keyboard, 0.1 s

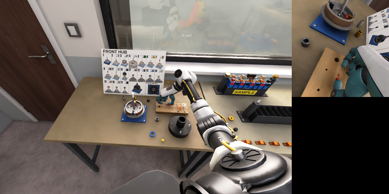R 124 629 525, -1 99 -14, -99 1 14, 18, tips 17 24 106, 17 70 107, 6 44 74, -10 40 66, -21 39 60. Base. Head -27 46. Camera 653, 0 73 69, 100 0 0

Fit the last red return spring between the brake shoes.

> w1
